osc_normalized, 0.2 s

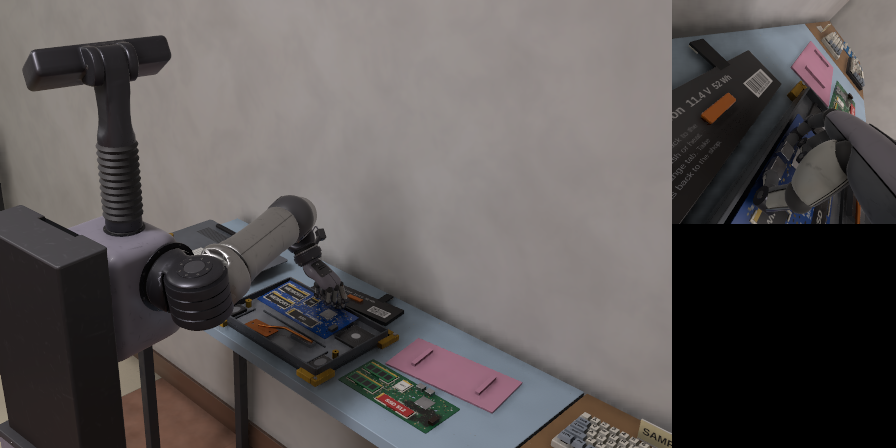R 562 -37 21, 8 -1 -100, -7 -100 1, 21, tips 15 16 91, 14 62 92, 5 38 53, -9 36 47. Base. Camera -699 -1060 991, 70 57 -43, 64 -77 3

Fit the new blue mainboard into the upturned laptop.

[0.001, -0.002, -0.028, 0.007, 0.072, -0.001, 0.86, 0.000, 0.000, 0.000, 0.000, 0.000, 0.000, 0.000, 0.000, 0.000, 0.000, 0.000, 0.000, 0.000, 0.000, 0.000]
